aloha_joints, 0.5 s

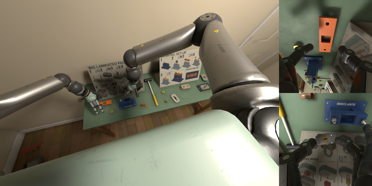R joints 97 23 -111 111 -71 -10 82, 486 -85 1028, 16 -1 -99, -8 100 -3, 36, tips 0 -28 145, 23 78 145, 0 26 146, -23 78 145. L joints 73 44 -98 87 -57 3 -51, 534 189 919, -1 -31 -95, 100 -5 0, 50, tips 0 35 145, 23 -101 130, 0 -33 147, -23 -101 130. Torso joints 889. Base. Head -16 58. Camera 122 -18 1600, 50 -15 -85, -28 -96 0
[1.277, 0.760, -1.718, 1.525, -1.001, 0.048, -0.892, 0.40, 0.000, 0.035, 0.145, 0.023, -0.101, 0.130, 0.000, -0.033, 0.147, -0.023, -0.101, 0.130, 1.688, 0.403, -1.939, 1.941, -1.236, -0.179, 1.435, 0.28, 0.000, -0.028, 0.145, 0.023, 0.078, 0.145, 0.000, 0.026, 0.146, -0.023, 0.078, 0.145, 0.889, 0.000, 0.000, 0.000, -0.286, 1.021]

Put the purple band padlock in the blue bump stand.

[1.282, 0.764, -1.715, 1.533, -1.007, 0.048, -0.887, 0.39, 0.000, 0.034, 0.145, 0.023, -0.103, 0.129, 0.000, -0.032, 0.146, -0.023, -0.103, 0.129, 1.644, 0.217, -1.964, 1.932, -1.251, -0.411, 1.758, 0.17, 0.000, -0.018, 0.142, 0.023, 0.078, 0.145, 0.000, 0.010, 0.142, -0.023, 0.078, 0.145, 0.885, 0.000, 0.000, 0.000, -0.284, 1.019]
